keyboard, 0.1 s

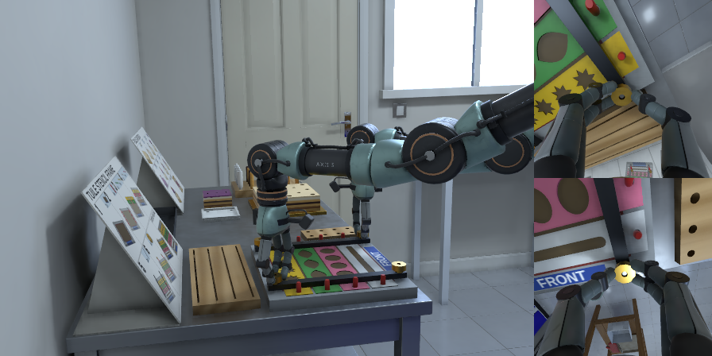R 228 393 1241, 0 100 0, 2 0 100, 19, tips 0 -18 145, 12 17 146, -12 18 146. L 2 393 973, 0 100 0, -46 0 -89, 19, tips 0 19 144, 12 -16 146, -12 -19 146. Base. Camera 450, -1 20 98, 100 3 0

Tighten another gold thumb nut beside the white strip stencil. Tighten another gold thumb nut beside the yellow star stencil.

R> x15 L> e5 x15
